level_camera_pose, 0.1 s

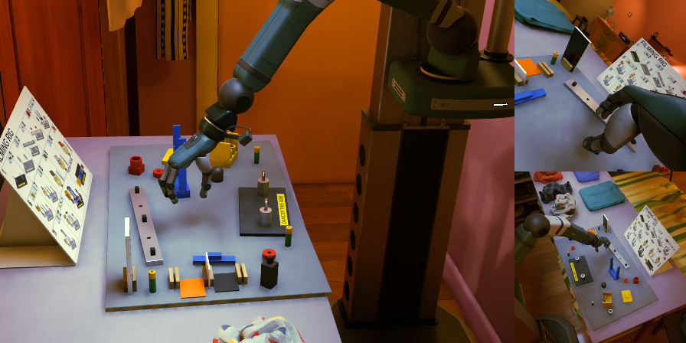R -121 789 1400, 2 100 -4, -94 0 -34, 49, tips 15 14 125, 21 79 126, 4 79 125. Base. Camera 885, 2 46 89, 100 -4 0
R470697600502600496406500466049t500500500i500500500m500500500 B500500500

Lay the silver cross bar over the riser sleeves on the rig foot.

R457700600501600494405499470049t500499500m499500500
